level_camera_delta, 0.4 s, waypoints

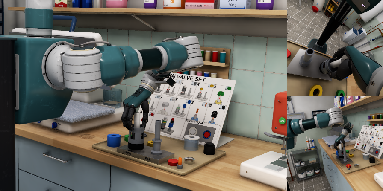R -11 360 1405, 1 100 1, -77 2 -64, 47, tips 15 12 124, 23 74 125, 5 74 125, -10 43 56, -22 41 51. Base. Camera 469, 1 17 99, 100 -4 0

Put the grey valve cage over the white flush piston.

R499499498499499501504t501497500i500503500m500501500r500499499l501499501 B500500500
